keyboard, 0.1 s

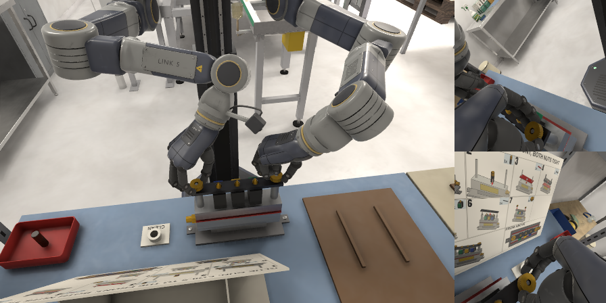R -85 453 381, 0 100 0, -80 0 -59, 19, tips 13 29 124, 24 63 125, 6 64 125, -10 42 56, -22 42 51. L 86 453 400, -1 100 0, 90 1 -44, 19, tips 15 -29 124, 25 -62 126, 7 -64 125, -10 -42 56, -22 -42 51. Base. Camera 1483, -3 69 72, 100 4 0

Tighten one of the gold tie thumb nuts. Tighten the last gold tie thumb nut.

R> q8 z3 thumb 0 -1 0 index 0 1 0 middle 1 1 0 L> q9 z3 thumb 0 1 0 index 0 -2 0 middle 0 -1 0
